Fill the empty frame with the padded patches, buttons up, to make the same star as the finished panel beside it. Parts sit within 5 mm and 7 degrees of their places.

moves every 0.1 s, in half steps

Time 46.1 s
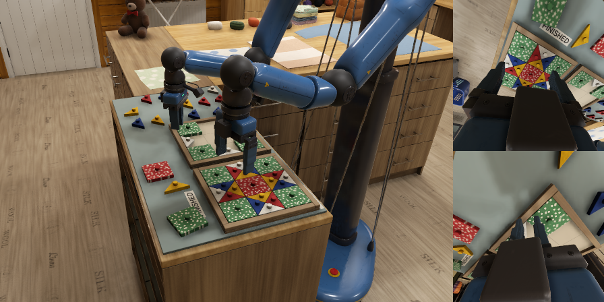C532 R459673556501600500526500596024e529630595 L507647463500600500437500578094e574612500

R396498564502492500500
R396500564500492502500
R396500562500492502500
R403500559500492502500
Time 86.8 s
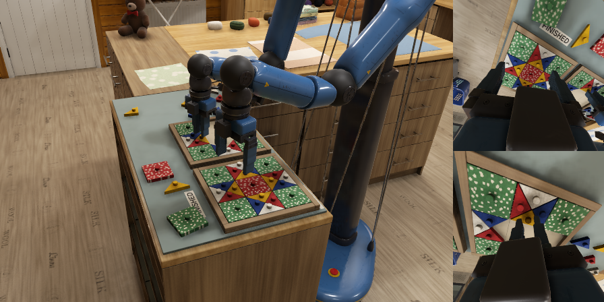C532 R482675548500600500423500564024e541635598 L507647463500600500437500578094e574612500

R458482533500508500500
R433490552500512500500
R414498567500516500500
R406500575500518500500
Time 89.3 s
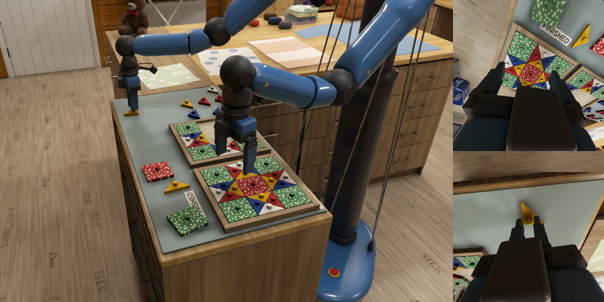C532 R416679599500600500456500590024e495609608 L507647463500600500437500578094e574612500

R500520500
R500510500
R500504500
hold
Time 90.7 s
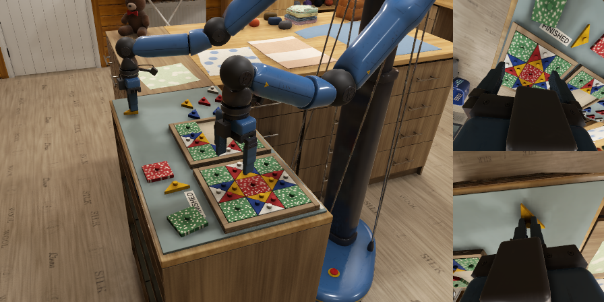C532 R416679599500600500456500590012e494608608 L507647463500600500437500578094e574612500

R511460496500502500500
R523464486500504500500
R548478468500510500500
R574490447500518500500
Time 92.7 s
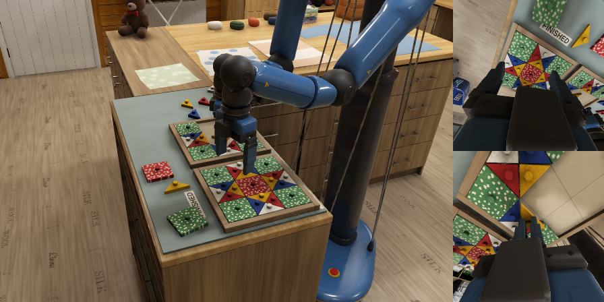C532 R501673540499600500521500598012e549636600 L507647463500600500437500578094e574612500

hold
hold
hold
R498510500498500498500
R498522500498498498500
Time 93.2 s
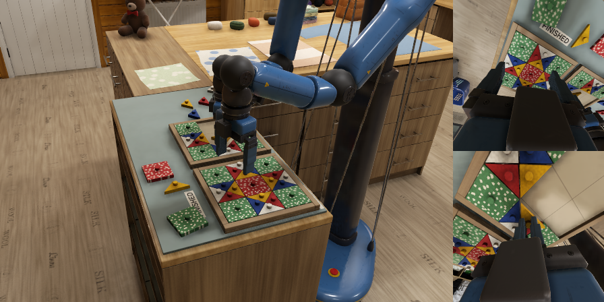C532 R501674540500600500521500598012e549636600 L507647463500600500437500578094e574612500

R498526500
R500522500
R500516498
R501510496
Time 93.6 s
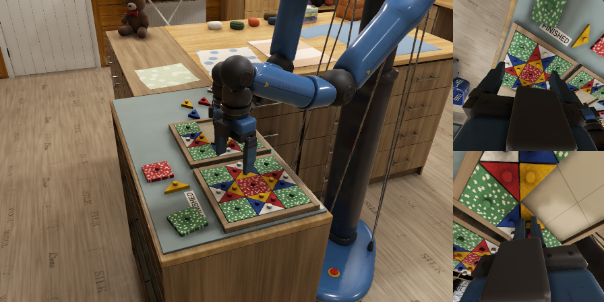C532 R501679539500600500520500598012e550637600 L507647463500600500437500578094e574612500

R501506496
R500506498
hold
hold
R500500502500500500511
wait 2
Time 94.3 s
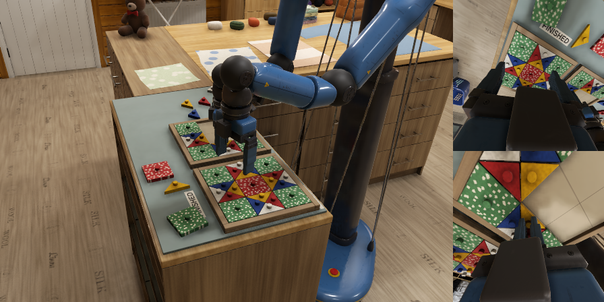C532 R501680539500600499520501598012e550637600 L507647463500600500437500578094e574612500

hold
hold
hold
R502498500
R500486498
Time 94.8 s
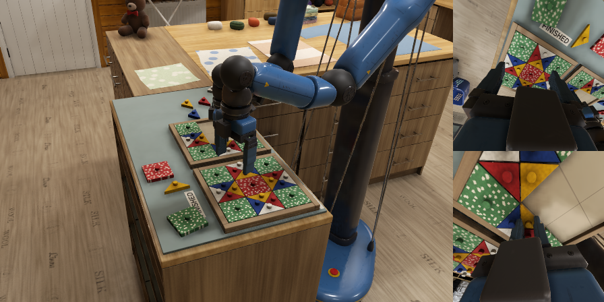C532 R501680539500600499520500598023e550637600 L507647463500600500437500578094e574612500

R498474498
R492470497
R481474493
R452484482
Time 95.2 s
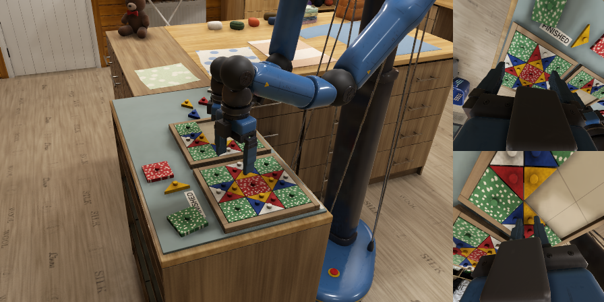C532 R499674538500600499520501598023e548636598 L507647463500600500437500578094e574612500

R426492471500498498500
R405496464500496500500
R395498460
R391498459500498500500
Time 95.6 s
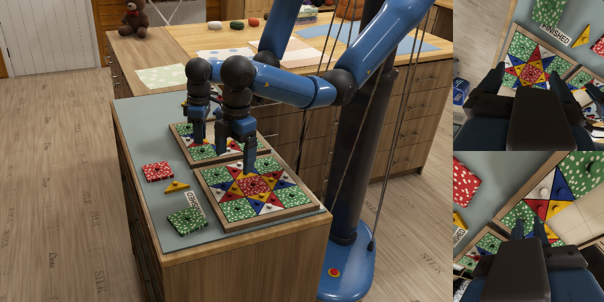C532 R479673531501600500519500598023e534629587 L507647463500600500437500578094e574612500

R391498459500496500500
R397498462
R408498466500498502500
R433496475
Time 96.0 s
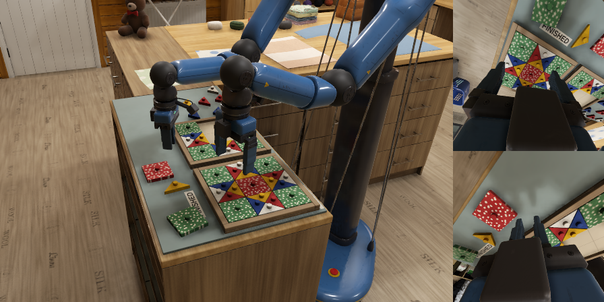C532 R456673522501600500517500599023e516615575 L507647463500600500437500578094e574612500

R462498485
R483500493
hold
hold
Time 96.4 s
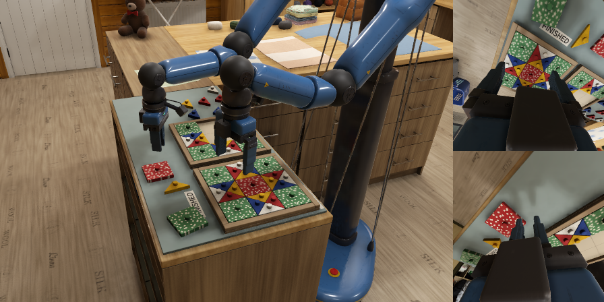C532 R451673520501600500516500599023e511610572 L507647463500600500437500578094e574612500

hold
hold
hold
hold
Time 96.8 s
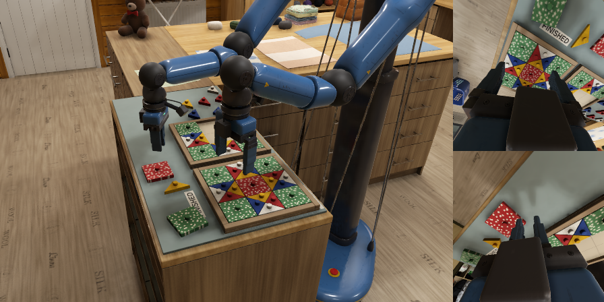C532 R451673520501600500516500599023e512610572 L507647463500600500437500578094e574612500

B500503500
B503511500
B507521499
B510532499
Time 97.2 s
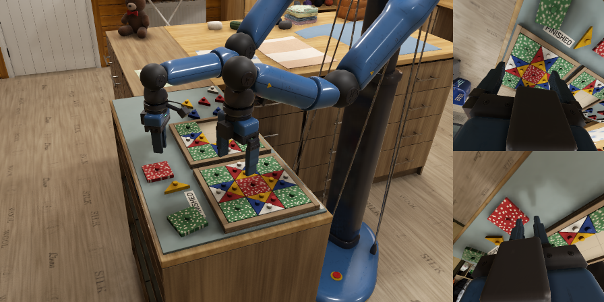C532 R453673516501600499517501599023e513610568 L509647459500600499437501578094e576612496

B513541499
B516549499
B518555498
B519559498
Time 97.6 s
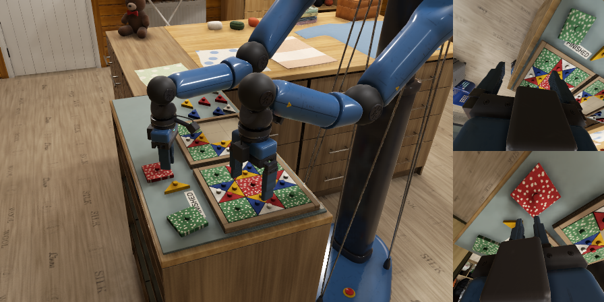C532 R462673493501600500517500599023e521610548 L518647436500600500437500578094e583612476

B519560498
B519560498
B519558498
B518554498
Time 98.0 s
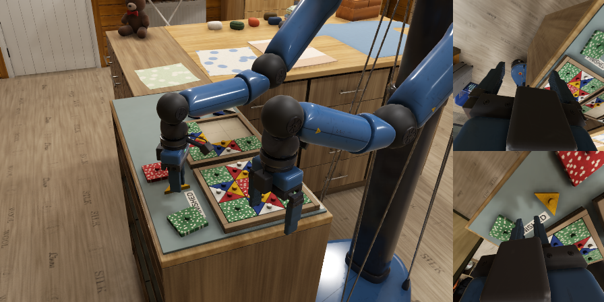C532 R471673468500600500518500598023e531610522 L527647410500600500438500578094e593612449

B516549498
B514542499
B511533499
B507523499
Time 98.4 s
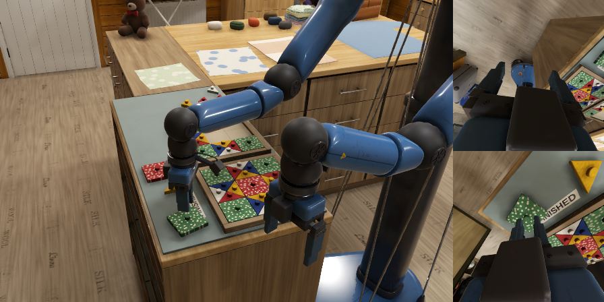C532 R478673450500600500518500598023e538610503 L533648392500600500438500579094e599612431

B504512500
hold
hold
hold
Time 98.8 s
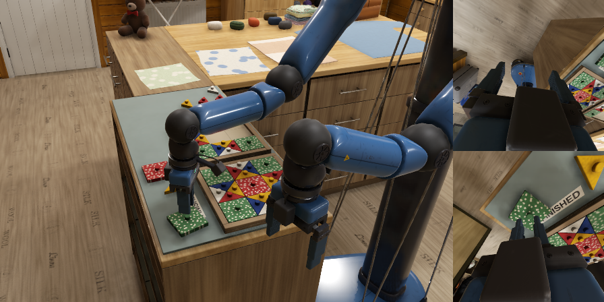C532 R478673450501600500518500598023e539610500 L533647392500600500438500579094e601612428

hold
hold
hold
hold
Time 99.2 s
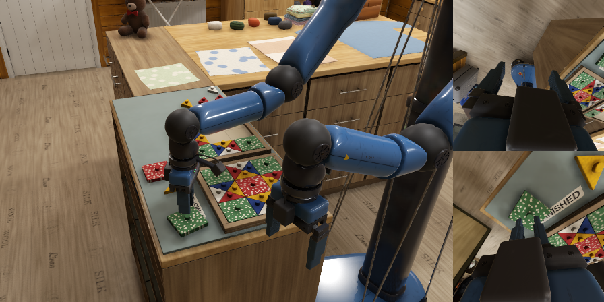C532 R478673449500600500518500598023e539610501 L533647391500600500438500579094e600612428

hold
hold
R499516504
R501532506
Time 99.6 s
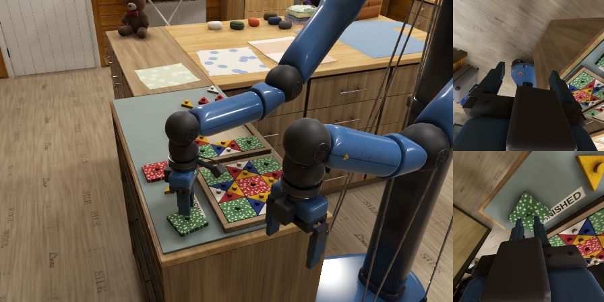C532 R478675450501600500518500598023e539610500 L533647392500600500438500579094e601612428

R501534504
R502530502500498502500
R500520500
R500512500500500500500
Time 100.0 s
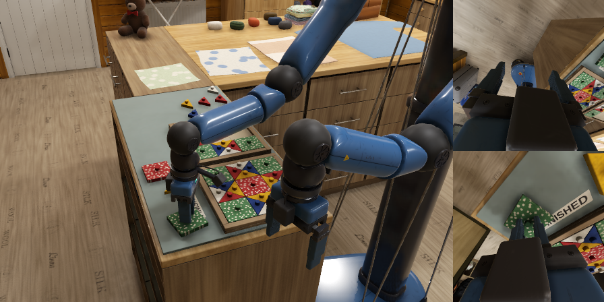C532 R478681450500600500517500599023e539610501 L533647391500600500438500579094e601612428

hold
hold
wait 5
R500500500
hold
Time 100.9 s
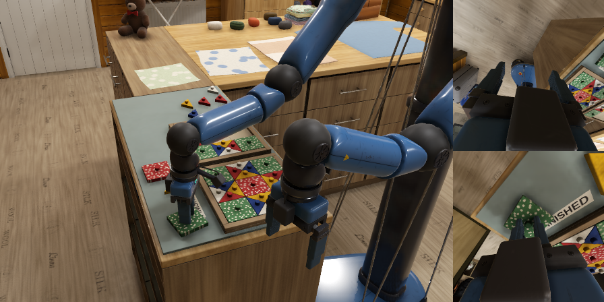C532 R478682450500600500517500598023e539610500 L533647392500600500438500579094e601612428

hold
R500498500500500500477
hold
hold
hold
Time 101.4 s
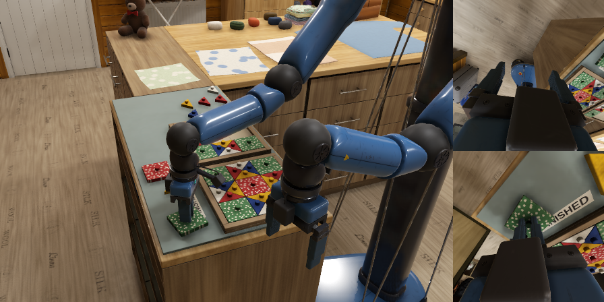C532 R478682450500600500517500598013e539610500 L533647392500600500438500579094e601612428

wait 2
R500498500
R500482502
R499464504
R502460511
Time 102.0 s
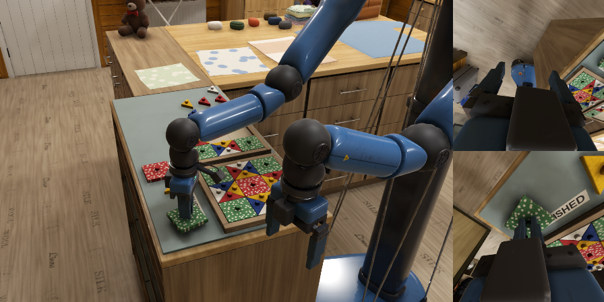C532 R478679450500600500517500598013e539611501 L533647392500600500438500579094e601612428

R506464523500502500500
R513476555
R520488588500504500500
R524498611500506500500
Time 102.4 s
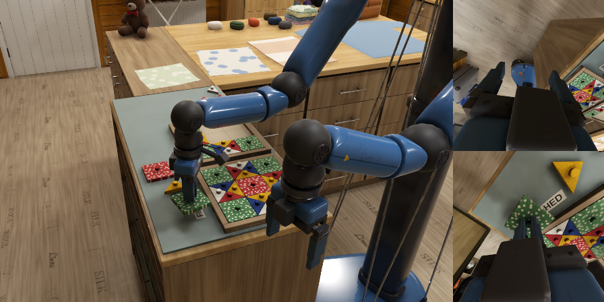C532 R480672462500600499519501598013e545619509 L533647391500600500438500579094e600612428

R528500624500506498500
R529500629500506498500
R529500629502508500500
R529502629502508500500
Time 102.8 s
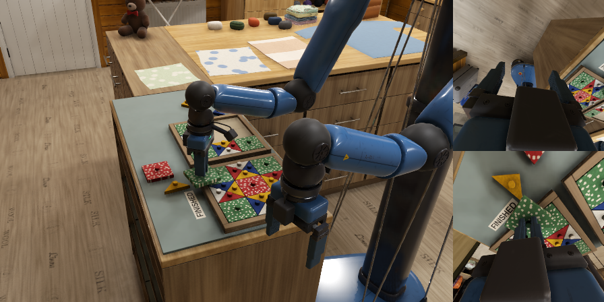C532 R486672490500600499524501597013e556630525 L533647392500600500438500579094e600612428

R529502627502506498500
R529502629502506498500
R529502631502506500500
R529502629502506500500
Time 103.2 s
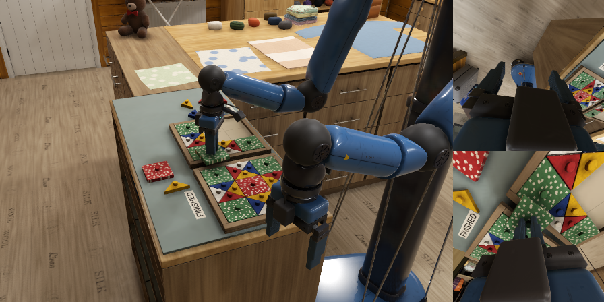C532 R493672518500600499529501596013e568635537 L533647392500600500438500579094e601612428

R529500629502508498500
R529500629502508498500
R529502629502506500500
R529502629502506500500
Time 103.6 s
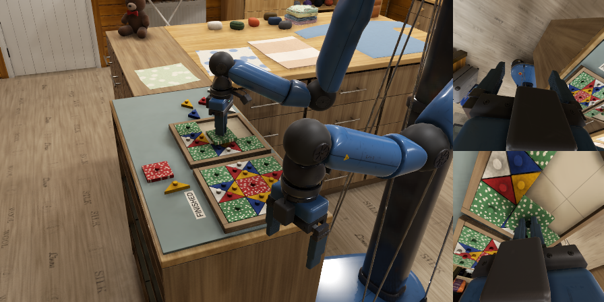C532 R499672542500600499533501594013e576637543 L533647392500600500438500579094e601612428

R527500628502506500500
R526500622502506500500
R526502612502506498500
R519502582502504498500
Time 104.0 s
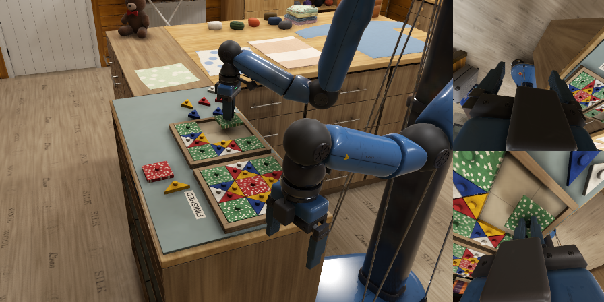C532 R505672569500600499538501593013e577638547 L533647392500600500438500579094e601612428

R510500550
R502500523500502500500
hold
hold
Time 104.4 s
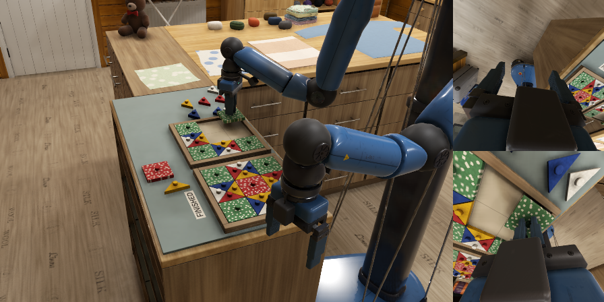C532 R507673578500600499539501592013e577637548 L533647392500600500438500579094e601612428

hold
R502512498502500500500
R500524498
R500524498
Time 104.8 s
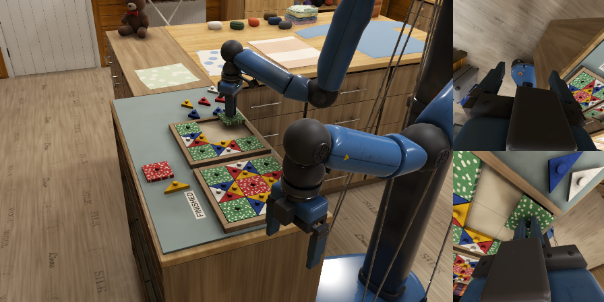C532 R507675578500600500539500592013e578637548 L533647392500600500438500579094e601612428

R500520500
R502516502
R503510505
R502508502
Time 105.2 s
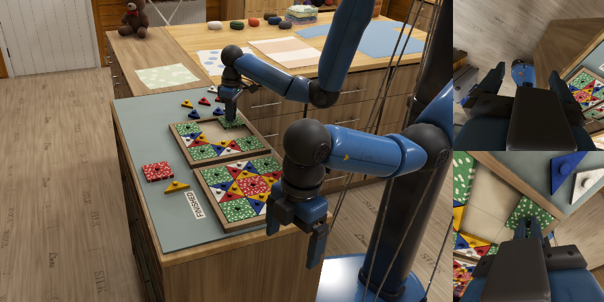C532 R507679578500600500539500592013e579638547 L533647392500600500438500579094e601612428

R502506502
hold
hold
R500500500
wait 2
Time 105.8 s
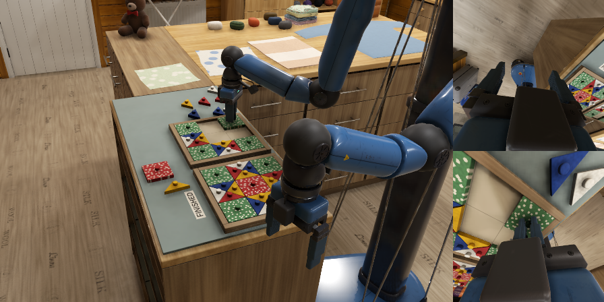C532 R507680579500600500539500592013e579638547 L533647392500600500438500579094e601612428

hold
R500500500500500500511
hold
hold
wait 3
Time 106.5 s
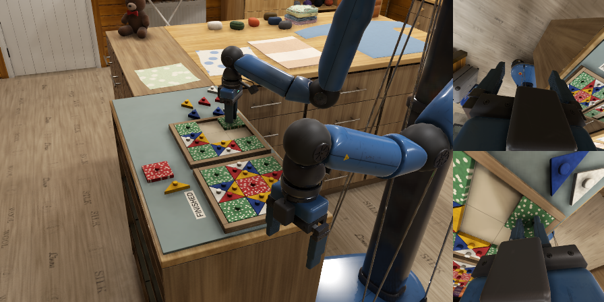C532 R507680579500600500539500592024e579638547 L533647392500600500438500579094e601612428

R500494500
R500482500
R500472502
R498470512500504500500
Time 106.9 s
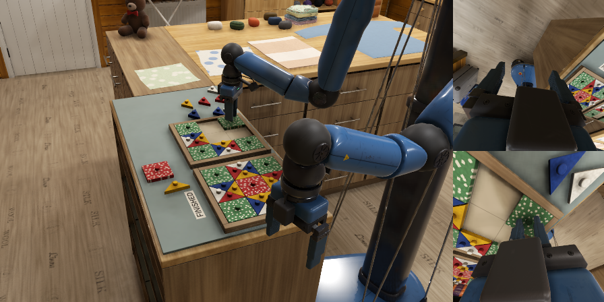C532 R507676579500600500539500592024e578638548 L533647392500600500438500579094e601612428

R492474533500514500500
R482486568500530500500
R476494597500542500500
R470498619500550500500
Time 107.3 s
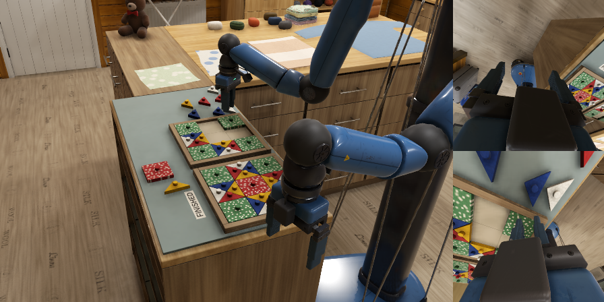C532 R504673592500600500558500582024e570636554 L533647391500600500438500579094e601612428

R468500629502556500500
R468500632502558500500
R468498630502556500500
R468498630502556500500
